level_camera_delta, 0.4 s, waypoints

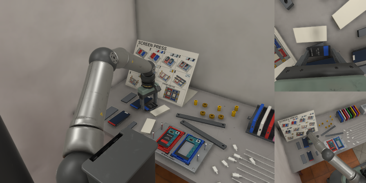R 26 729 982, 1 100 0, -81 0 -59, 77. Camera 757, -3 55 84, 100 5 0

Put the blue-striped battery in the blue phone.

R503487503501500501521
